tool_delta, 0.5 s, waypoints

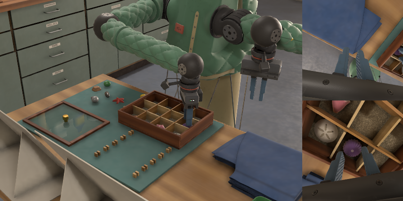R 131 757 1259, 0 100 0, -10 0 100, 35. L 328 591 1123, 0 100 0, -92 0 40, 16. Base. Camera 822, 0 48 88, 100 0 0

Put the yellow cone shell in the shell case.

R530558464500500534500 L500500500 B500500500
